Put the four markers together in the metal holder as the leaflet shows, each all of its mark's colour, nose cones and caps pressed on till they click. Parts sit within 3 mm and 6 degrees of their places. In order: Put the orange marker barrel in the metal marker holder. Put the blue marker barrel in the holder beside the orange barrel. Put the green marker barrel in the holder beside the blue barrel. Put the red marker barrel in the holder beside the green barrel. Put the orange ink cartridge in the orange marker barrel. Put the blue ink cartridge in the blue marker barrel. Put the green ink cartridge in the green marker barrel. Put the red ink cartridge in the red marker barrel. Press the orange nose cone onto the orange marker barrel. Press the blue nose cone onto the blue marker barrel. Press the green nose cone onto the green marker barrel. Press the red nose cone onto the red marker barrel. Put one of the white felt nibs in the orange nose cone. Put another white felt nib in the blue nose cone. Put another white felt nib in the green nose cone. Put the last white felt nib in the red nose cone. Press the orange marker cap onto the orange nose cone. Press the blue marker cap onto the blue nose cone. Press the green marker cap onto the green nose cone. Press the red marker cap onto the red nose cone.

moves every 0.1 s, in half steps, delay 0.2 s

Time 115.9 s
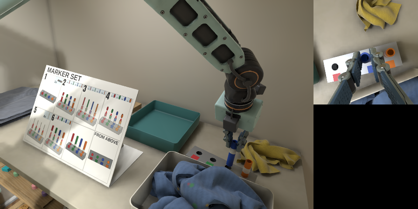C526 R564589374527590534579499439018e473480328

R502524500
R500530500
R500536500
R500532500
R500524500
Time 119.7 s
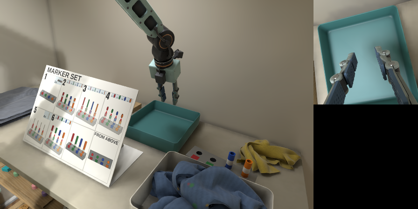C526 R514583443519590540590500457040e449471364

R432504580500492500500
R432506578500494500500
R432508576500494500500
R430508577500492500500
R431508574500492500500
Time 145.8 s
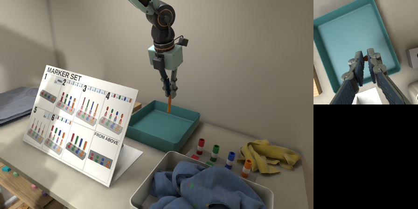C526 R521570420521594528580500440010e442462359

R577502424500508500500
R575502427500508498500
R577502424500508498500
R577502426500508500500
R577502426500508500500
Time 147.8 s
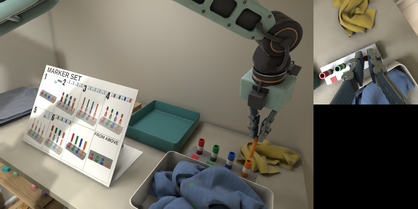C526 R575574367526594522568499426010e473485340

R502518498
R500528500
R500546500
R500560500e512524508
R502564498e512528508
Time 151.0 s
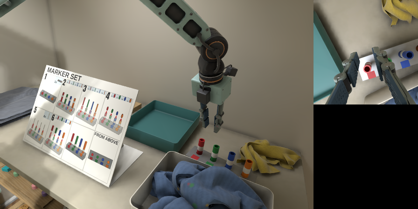C526 R547584399524594525575498434030e458473356

R425502575500492500500
R423502574500492500500e456490538
R425502573500494502500
R423504574500494502500
R423504572500494500500
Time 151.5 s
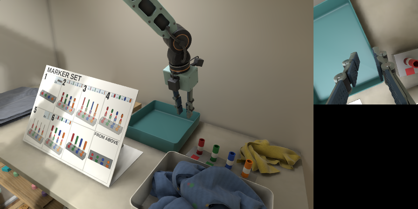C526 R529585417522594526579498438030e448470363

R423504572500492500500
R423504572500492500500
R422506570500494500500
R421504570500494500500
R421504570500494502500
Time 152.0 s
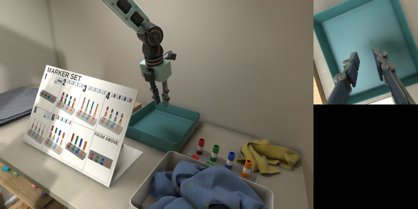C526 R508586437521594527582499443030e437470372

R421506570500494502500
R422508568500492500500
R420508566500492500500
R420506568502494500500
R418506567502494500500e452518530
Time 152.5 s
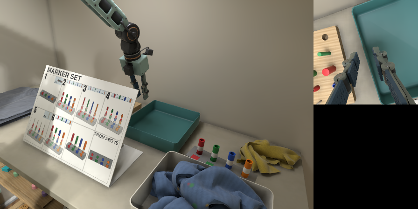C526 R484587458518594529586499449030e423473383

R418506567500492500500e452522530
R418506565500492500500e456524530
R418508565502494500500e458526527
R418510565502494500500e458530527
R418508565500494500500
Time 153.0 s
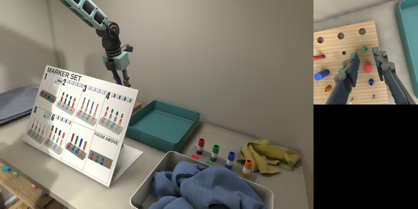C526 R461589477517594530589499454030e411479391

R416510565500494500500
R415510563502492500500
R417510561502492500500
R424510553502494502500
R437510545502494502500
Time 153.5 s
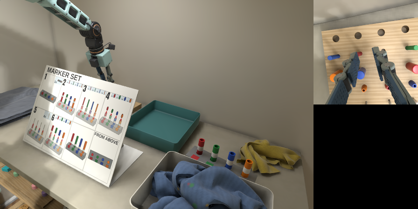C526 R438592494515594531592499460030e400490398

R455508532
R471508521500498500500
R488504510
hold
hold
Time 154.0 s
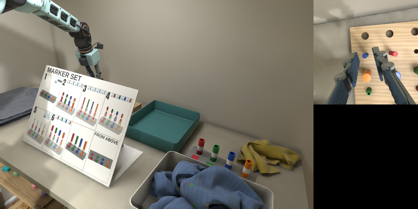C526 R425594504514594532593499463030e396498401

hold
R500516502
R501528504
R501528504
R500516502
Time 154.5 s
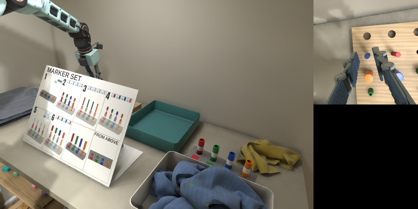C526 R425596504513594532593499463030e397500402

hold
R500502500
hold
hold
R500500500502500500477
hold
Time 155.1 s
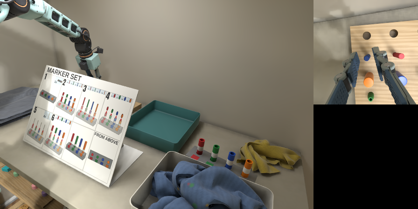C526 R425600505513594532593499463030e397501403

R500500500500500500500
hold
hold
hold
R500492498
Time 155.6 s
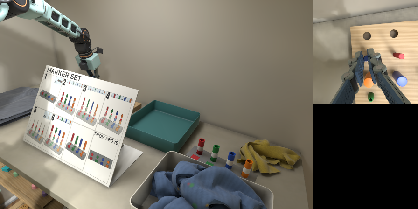C526 R425600505513594533593499463010e397501402

R500478498
R500454500
R500432500
R514420487500502500500
R537424465500506500500
R560442445498508500500
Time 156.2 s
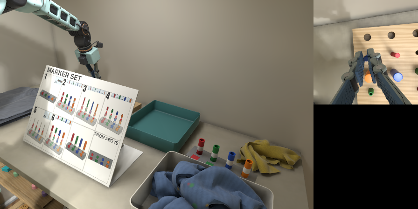C526 R425588504514593533593500463010e397493399

R574460435498506500500e518438464
R581474428498506500500
R581480426498508500500
R581484426500508500500
R579488428500508500500
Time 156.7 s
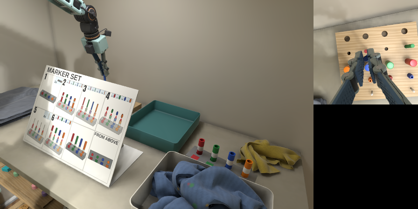C526 R443575488515594532591499458010e402475389

R581490426498508500500
R581492426498508500500
R583494425498508500500
R581494428498508500500
R583494425498508500500
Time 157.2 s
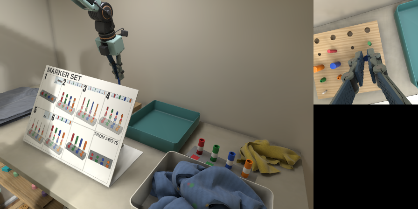C526 R465572467518594531587500451010e412465379

R583494425500508500500
R583496425500508500500
R581498426498508500500e531492479
R581498428498508500500
R581498426498508500500
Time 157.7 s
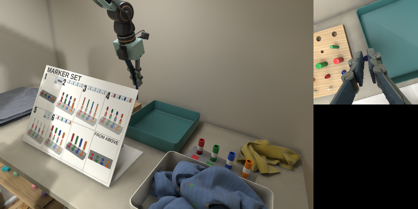C526 R486571449519594529584500445010e421461372

R582500423498508498500
R583500425500508498500
R581500428500508500500
R583500427500508500500
R581502426500506500500
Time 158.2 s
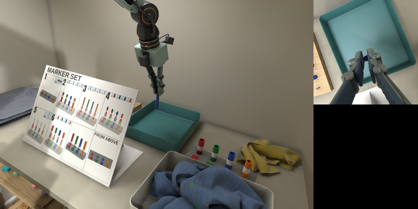C526 R510571426522594527579499439010e433461364

R579502426500506500500
R583500425500508498500
R581502428500508498500
R581504428500508500500
R583504425500508500500
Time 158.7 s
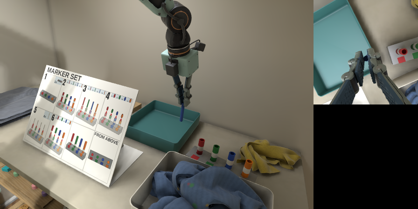C526 R530571407523594525575499434010e444463358

R582504423500508500500e548530482
R579504426500508498500
R576506432500508498500
R569506438500508498500
R555508450
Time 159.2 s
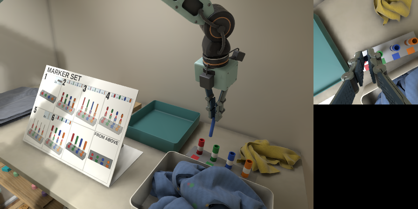C526 R555572385525594523569499428010e460472351

R535506468500502498500
R519506483
hold
hold
R500498500
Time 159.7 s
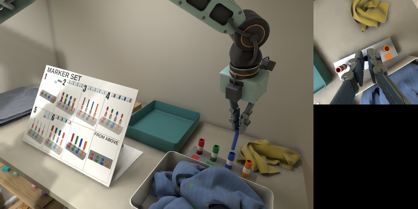C526 R565574375526594522567499426010e466477348

hold
R500504498500500502500
R500510498
R502518498500500502500
R502524500
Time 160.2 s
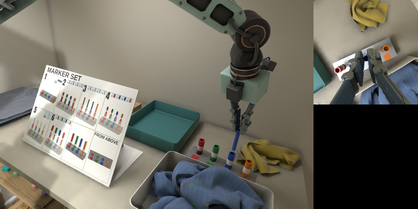C526 R565575375525594522567500426010e466478347

R502536500
R500554500
R500564500
R500562500
R500548500
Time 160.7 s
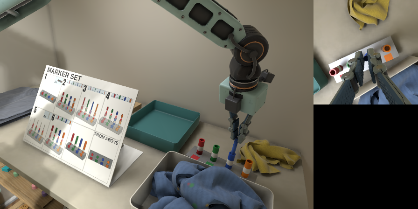C526 R566585375524594522567500426010e470483348

R500522500
hold
hold
hold
R500500500500500500520
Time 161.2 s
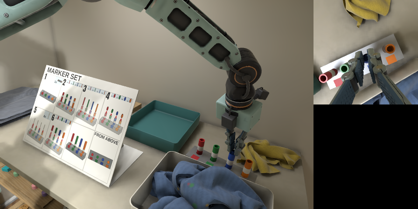C526 R566593375525594522567500426010e471486348

hold
hold
hold
hold
hold
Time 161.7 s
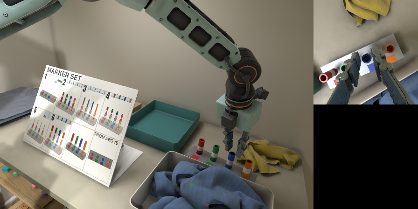C526 R566593375525594522567500426030e471485348

R500494500
R498484500
R490476512500498500500
R473476533500494500500
R456480554500492500500
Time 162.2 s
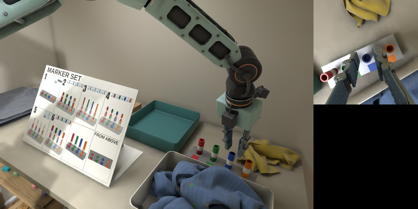C526 R565590375525594522567500426030e470483348

R443486570500492500500
R436492578500490500500
R434496578500490500500
R432498578500492502500e460482537
R432500578500492502500e460486537
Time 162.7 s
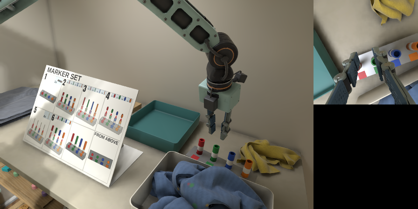C526 R552586392523594525573500432030e460476355

R430502579500490500500e461486535
R432502576500490500500
R432502576500490500500
R431504574500492500500
R429504575500492500500
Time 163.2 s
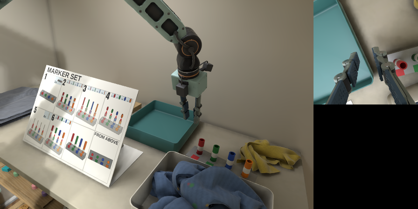C526 R535586411521594527578500438030e452473363

R429504575500490500500
R429504575500490500500
R427506573500490500500
R427508573500490500500
R427508573502490502500
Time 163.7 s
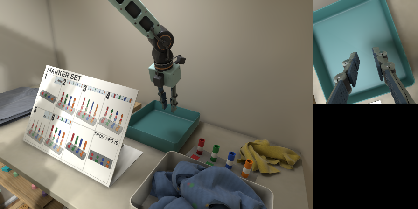C526 R513588434519594528584499445030e440472373

R429506573502492500500
R427506571500492500500e457514536
R425508571500490500500e457516536
R424510569500490500500
R424508569500490500500
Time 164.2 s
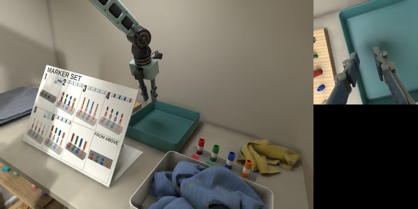C526 R493590454517594530588500453030e429475382

R426510569500492500500
R430510565502492500500
R437512557502490500500
R450508543502492500500
R466508528
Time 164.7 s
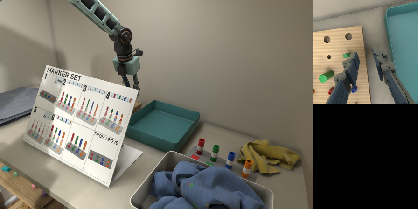C526 R473592473514594532592499461030e420481390

R483506517
hold
hold
hold
hold
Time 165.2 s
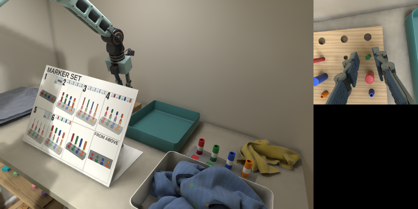C526 R467594479514594532593499463030e418483392

R500516500
R500528498498500500500
R500528498
R500518500
hold
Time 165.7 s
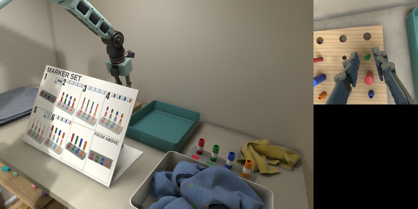C526 R467598478513594532593499463030e418485393

R500502500
hold
hold
R500500500500500500477
hold
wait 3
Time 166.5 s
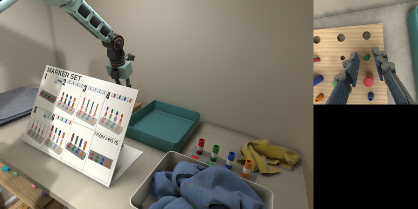C526 R467600478513594532593499463030e419486393

hold
hold
hold
R500498500
R500484500
R500466500
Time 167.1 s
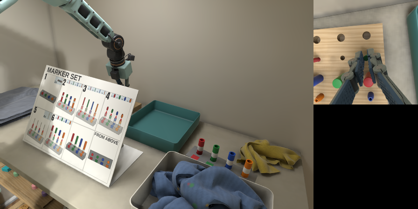C526 R467600478513594532593499463010e419486393

R500442500
R503426495
R524426474500504500500
R548438447500510500500
R564456433500512500500e512460463
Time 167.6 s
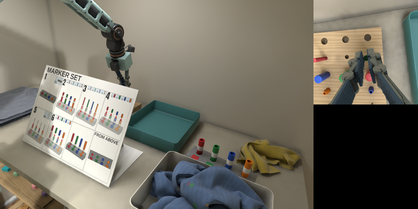C526 R468586477514594532593499463010e417477388

R571472425500510500500e521468466
R576482420498510500500
R576484420498512502500
R574486421500512502500
R576490418500510500500
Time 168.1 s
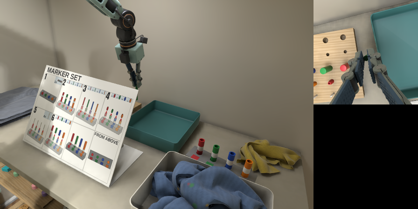C526 R486576458517594530588499453010e423468378

R574490419498510500500
R574492421498512500500
R574494421500512500500
R574496419498510500500
R576494420498510500500
